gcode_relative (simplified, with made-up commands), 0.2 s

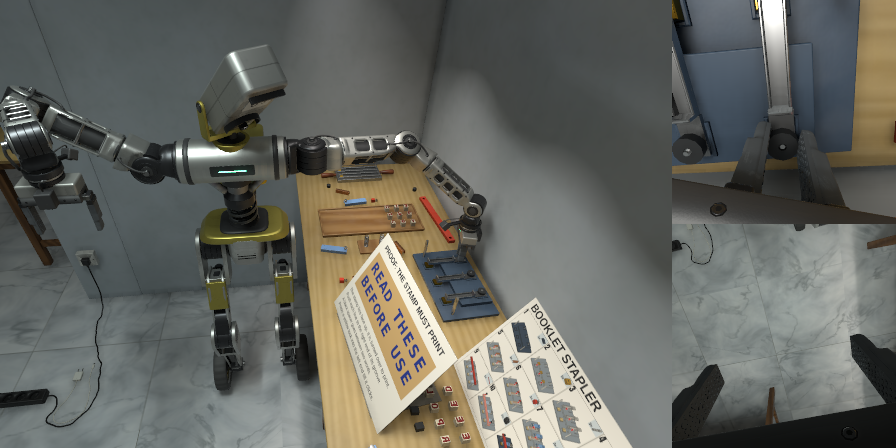R 317 -340 421, 0 0 -100, 0 100 0, 110. L 138 728 54, 0 0 -100, -96 29 0, 24. Base. Camera 1096 109 1009, -77 14 -63, 15 99 4

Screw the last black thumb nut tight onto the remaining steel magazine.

T2 G91 G1 X-1.9 Y0.2 Z-0.1 A0.1 B-0.3 C-15.1 S18.2
